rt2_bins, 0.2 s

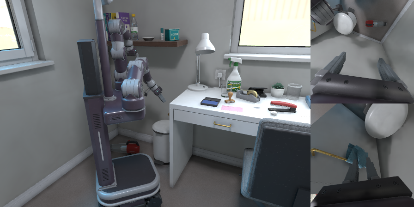R 388 255 673, 54 -15 -83, 3 99 -16, 25. L 180 440 972, 16 25 -95, -83 56 1, 94. Camera -105 -1194 1252, 26 89 -37, 96 -29 -3

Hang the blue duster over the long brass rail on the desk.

0 120 130 134 128 128 128 188 128 128 128 128 128 128 0
